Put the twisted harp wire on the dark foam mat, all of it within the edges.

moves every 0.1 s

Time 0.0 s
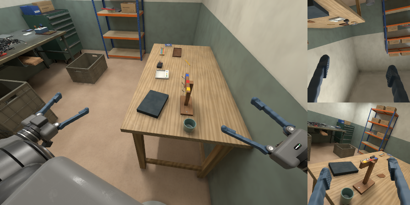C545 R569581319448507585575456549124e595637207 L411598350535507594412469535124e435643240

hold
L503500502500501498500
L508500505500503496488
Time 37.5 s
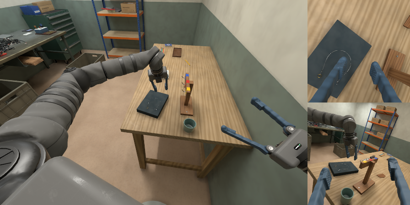C545 R569581319448507585575456549124e595637206 L511626408517594531598481504051e426570349

hold
hold
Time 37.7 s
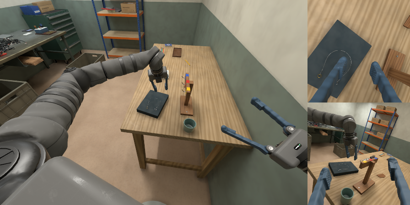C545 R569581319448507585575456549124e595637206 L511626408517594531598481504051e426570349

hold
hold
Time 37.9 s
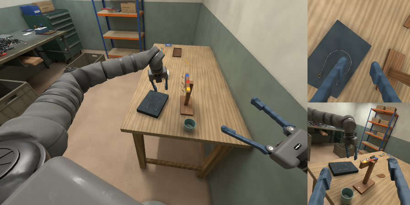C545 R569581319448507585575456549124e595637206 L511626408517594531598481504051e426570349

hold
hold
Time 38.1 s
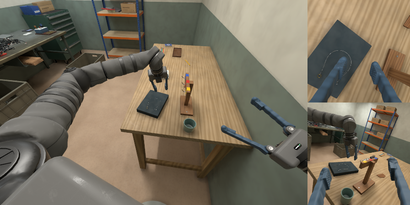C545 R569581319448507585575456549124e595637206 L511626408517594531598481504051e426570349

hold
hold
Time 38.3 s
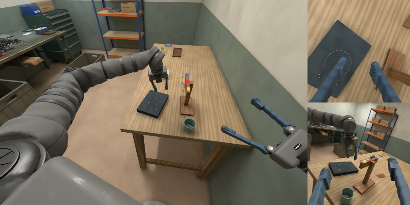C545 R569581319448507585575456549124e595637206 L511626408517594531598481504051e426570349

hold
hold
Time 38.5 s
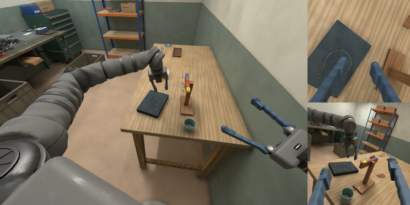C545 R569581319448507585575456549124e595637206 L511626408517594531598481504051e426570349

hold
hold
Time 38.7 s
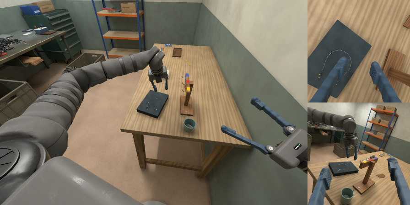C545 R569581319448507585575456549124e595637206 L511626408517594531598481504051e426570349

done
